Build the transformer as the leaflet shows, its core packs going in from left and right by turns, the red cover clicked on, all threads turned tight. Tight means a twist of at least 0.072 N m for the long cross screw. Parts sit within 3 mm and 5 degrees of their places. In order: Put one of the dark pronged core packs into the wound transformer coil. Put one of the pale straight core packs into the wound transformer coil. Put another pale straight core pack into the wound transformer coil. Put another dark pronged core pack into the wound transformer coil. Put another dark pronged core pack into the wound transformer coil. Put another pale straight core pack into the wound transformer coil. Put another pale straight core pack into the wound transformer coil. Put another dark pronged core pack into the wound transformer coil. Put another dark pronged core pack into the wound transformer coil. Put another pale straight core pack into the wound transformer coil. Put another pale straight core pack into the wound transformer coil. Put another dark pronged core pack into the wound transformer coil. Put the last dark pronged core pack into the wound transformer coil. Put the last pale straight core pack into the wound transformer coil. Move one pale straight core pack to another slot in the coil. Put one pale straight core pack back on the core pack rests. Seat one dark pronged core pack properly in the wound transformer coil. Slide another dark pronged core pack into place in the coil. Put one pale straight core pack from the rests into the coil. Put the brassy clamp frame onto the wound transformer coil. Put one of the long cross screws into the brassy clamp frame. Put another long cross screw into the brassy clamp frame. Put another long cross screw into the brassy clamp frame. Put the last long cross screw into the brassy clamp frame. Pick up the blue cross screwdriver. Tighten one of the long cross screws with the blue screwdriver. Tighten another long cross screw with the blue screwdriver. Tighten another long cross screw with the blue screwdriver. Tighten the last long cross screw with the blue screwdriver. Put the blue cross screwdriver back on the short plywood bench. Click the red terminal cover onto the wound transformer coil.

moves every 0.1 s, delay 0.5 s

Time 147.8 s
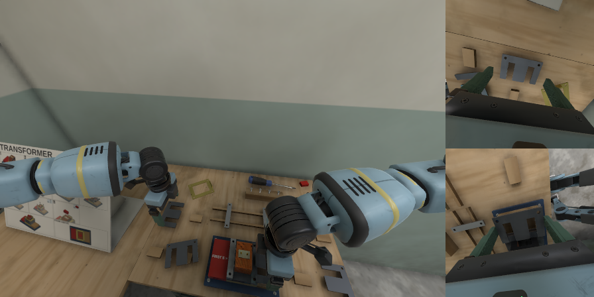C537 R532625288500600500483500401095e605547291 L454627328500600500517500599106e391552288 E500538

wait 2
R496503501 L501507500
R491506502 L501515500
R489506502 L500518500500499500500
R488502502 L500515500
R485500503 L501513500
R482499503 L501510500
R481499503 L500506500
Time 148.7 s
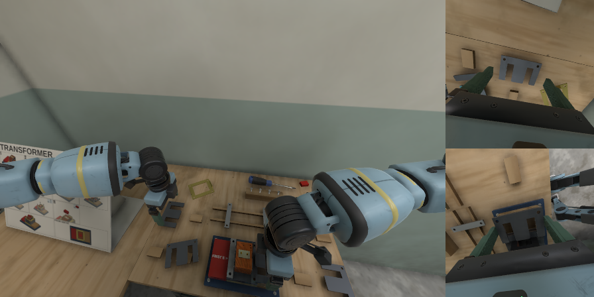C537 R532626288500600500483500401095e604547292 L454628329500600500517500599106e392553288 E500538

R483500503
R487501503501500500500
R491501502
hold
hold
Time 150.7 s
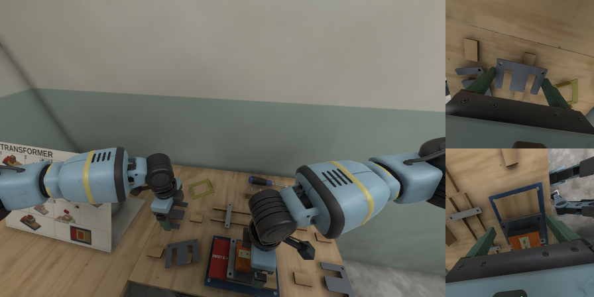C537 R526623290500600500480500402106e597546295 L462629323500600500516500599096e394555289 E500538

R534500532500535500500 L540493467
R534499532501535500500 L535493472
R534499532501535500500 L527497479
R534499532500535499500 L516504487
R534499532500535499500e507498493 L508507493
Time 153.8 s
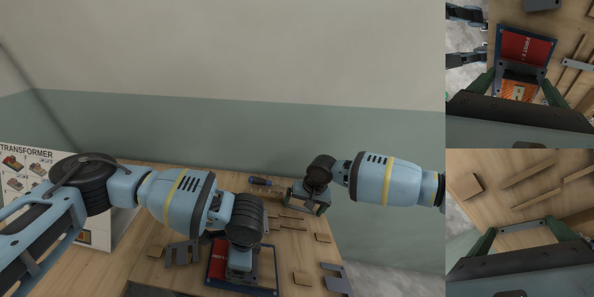C537 R577639335500600500406500535106e621554279 L513627290500600500516500599096e437559301 E500538

R500500500500500500479 L500501500500500500511
hold
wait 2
R499494500500499500500 L498495500e498493501
R499484499500498500500e502489500 L494486501
R494477494500494500500 L486484504
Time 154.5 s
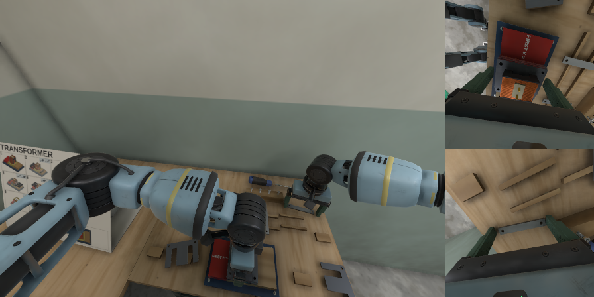C537 R577639335500600500406500535097e621554279 L514627290500600500516500599107e438559301 E500538

R485477486499486500500 L476491508
R476481479500477500500 L476497517
R470489473500470500500 L484499530
R467494469499466500500 L492497542
R466495469499465500500e493495507 L495497550e498494500
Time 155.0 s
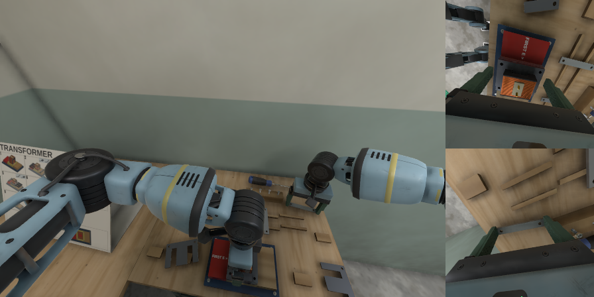C537 R576634334500600500405500532095e621552279 L512623290500600500516500599107e437557301 E500538

R466494469500466500500e490493509 L496497552e503494501
R466494469500466501500e489495510 L497497550e506496501
R466495468499465501500e485497512 L498498540
R466494468499465500500 L498498528
R465494468500466500500 L499499516
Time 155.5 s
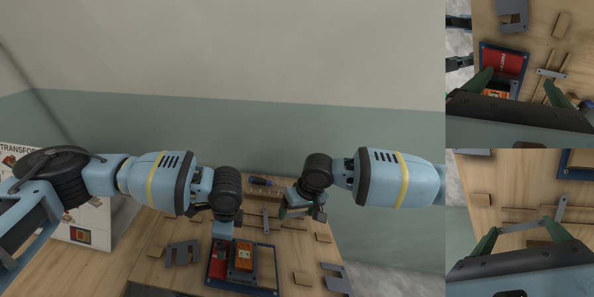C537 R561627321501600500402501482095e622548279 L503621306500600500516500599107e426554301 E500538

R465494469500466500500 L500500506
R468494471499467500500 L500500501
R472495474499472500500e475496515
R479499480500479500500e480498511
R487505488500487500500e486502507
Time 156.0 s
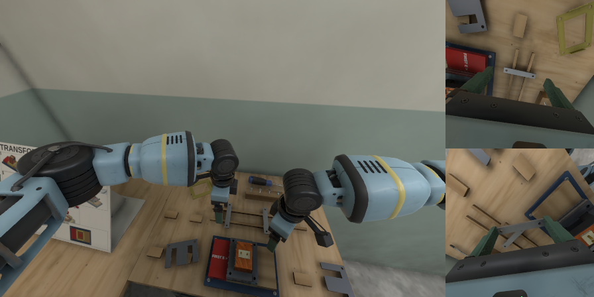C537 R542624303501600500434501425095e614546285 L502620327500600500516500599107e429553301 E500538

R494507495499494501500
R498504498
hold
R500500500
hold
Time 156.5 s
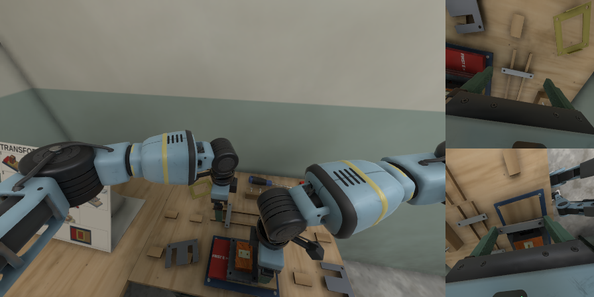C537 R528622290501600501480501402095e601545293 L502620328500600500516500599107e430553301 E500538

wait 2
R497504500501500500500
R493508501
R493507501
R494504501500499500500
hold
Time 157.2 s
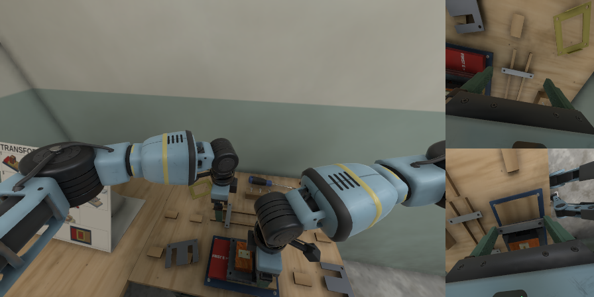C537 R527624289500600500482500402095e600546294 L502620328500600500516500599107e430553301 E500538

hold
hold
R500502500500500500511
hold
hold
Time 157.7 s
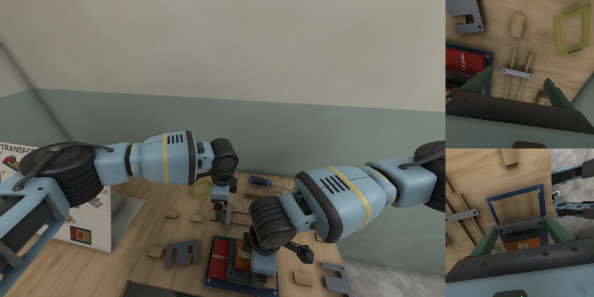C537 R524626290500600501483501401095e597548295 L502620328500600500516500599107e430553301 E500538

hold
R502495500 L503505499
R505486499 L509513499
R512485498 L512518498
R522491496 L511516499
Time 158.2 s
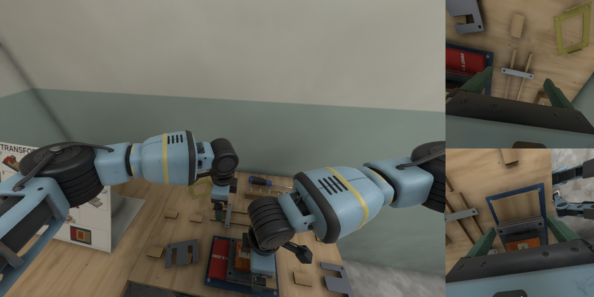C537 R524627290500600501483501401106e597548295 L502620328500600500516500599107e430553301 E500538

R529498495 L507511499
R531501494500500501500e533497481 L503504500
R534503492500500503500e539498474
R539504490500500504500e546501464
R544505490500500504500e549502455
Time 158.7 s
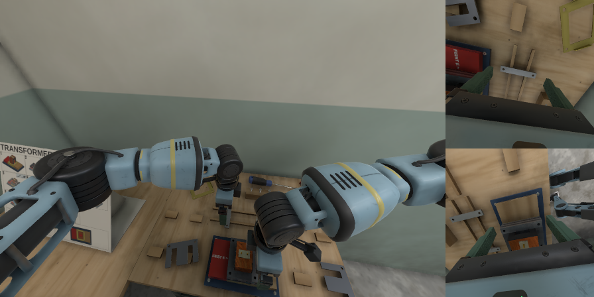C537 R528622289500600501483501401106e600546294 L506626327500600500516500599107e433556301 E500538

R546505489501501505500e548503446
R547505489501501505500e546503438
R547505489500500504500
R544505490500500504500
R541505490500500504500
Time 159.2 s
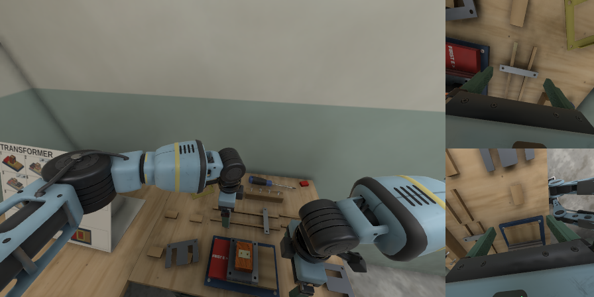C537 R547623285495600501483501401106e620545281 L507627327500600500516500599107e435558301 E500538

R533504492501500503500
R523503494500500502500
R513501497500500501500
hold
hold
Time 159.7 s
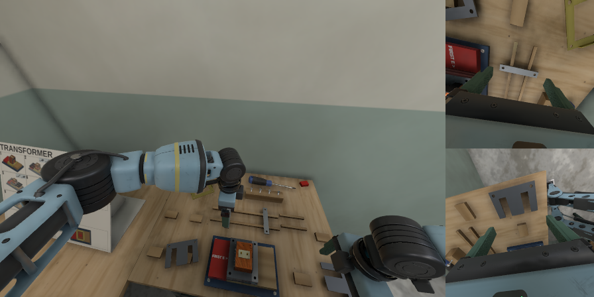C537 R572626279486599503482500402106e643547247 L507627327500600500516500599107e435557301 E500538

hold
hold
hold
R500507502 L500507500
R499514504 L500515500500501500500
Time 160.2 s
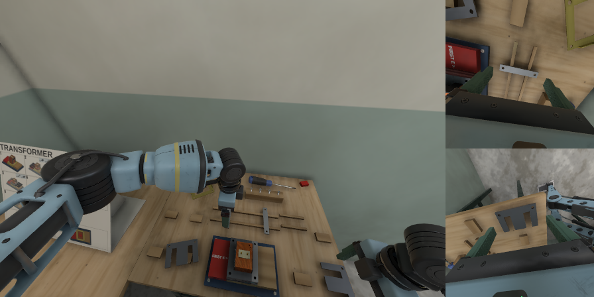C537 R581627277483599503483500402106e647548229 L507627327500600500516500599107e435557301 E500538

R498517504 L500518500
R497515503 L500516500
R498512501 L499513500
R498509500 L499510500
R499506500 L500505500
hold
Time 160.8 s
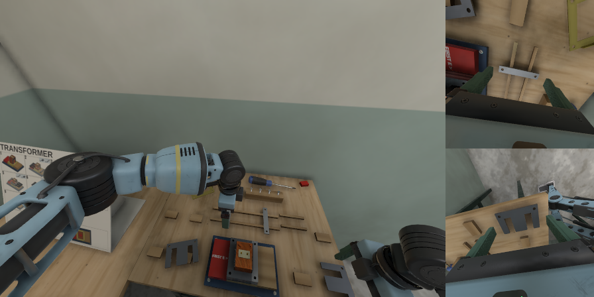C537 R580630277484599503483500402106e647549232 L507630327500600500517500599107e435559301 E500538

R500500500
hold
L500500500500500500479
hold
hold
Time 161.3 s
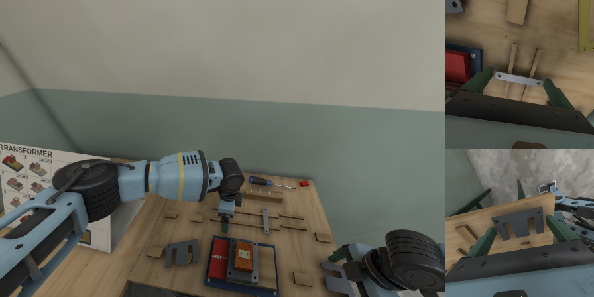C537 R579636278484599503483500402106e646550236 L507636327500600500517500599107e436563300 E500538

hold
L500498500
L500489499e498491502
L499480497e496486502
L498477490e492486502
L498478482
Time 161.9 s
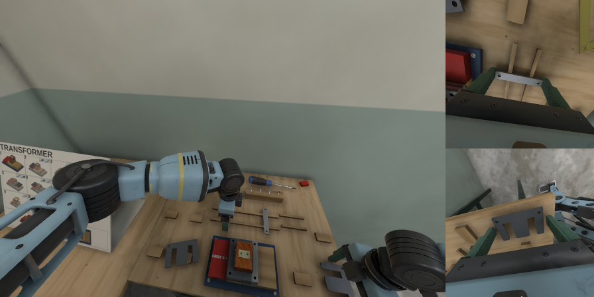C537 R579636278484599503483500402106e646550236 L507637327500600500517500599095e436563300 E500538

L497481476
L496481475
L496485473
L497487471
L499491466e495494500
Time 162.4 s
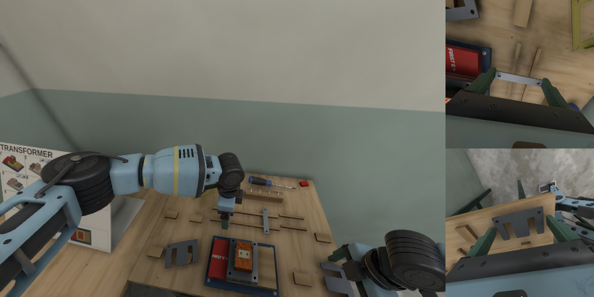C537 R579636278483599503483500402106e646550236 L506629324500600500517500599095e434558301 E500538

L501496461e498496500
L502501461500499500500e501500500
L502504465
L502507477
L501509487
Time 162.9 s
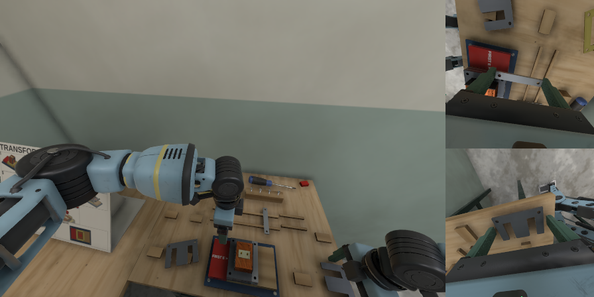C537 R579636278483599503483500402106e646550236 L504619307500600500517500599095e428553301 E500538

L500507495
hold
hold
hold
hold
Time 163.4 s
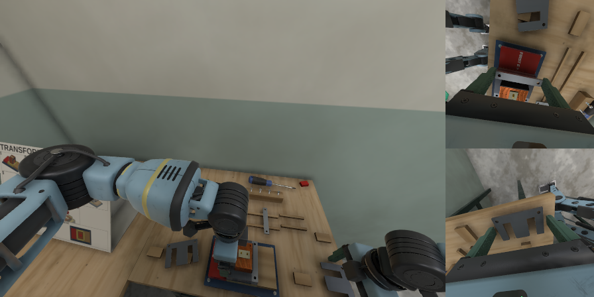C537 R579636278483599503483500402106e646550236 L505622292500600501516499599095e429554301 E500538

L503504500
L506507500
L506507499
L505504499500501500500
hold
L501501500
hold
